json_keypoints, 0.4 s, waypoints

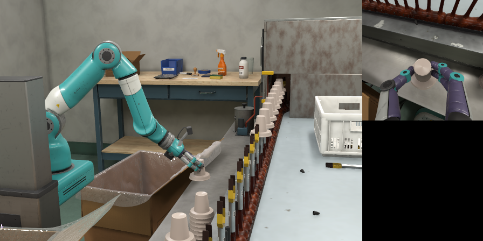R 234 -462 149, 27 -71 -65, -93 -36 0, 27, tips 0 -21 122, 10 19 123, -10 21 123. Camera -1197 -815 635, 94 27 -22, 27 -96 -3
{"arm": {"points": [201.7, -376.4, 227.0, 256.1, -453.5, 149.4, 212.6, -470.1, 149.3], "thumb": [0.0, -20.6, 121.8], "index": [9.7, 19.3, 123.0], "middle": [-9.7, 21.4, 123.2]}}

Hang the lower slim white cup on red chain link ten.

{"arm": {"points": [190.5, -425.8, 373.9, 232.4, -506.8, 294.2, 201.8, -516.3, 294.2], "thumb": [0.0, -10.1, 118.5], "index": [9.7, 11.3, 121.0], "middle": [-9.7, 12.2, 121.0]}}
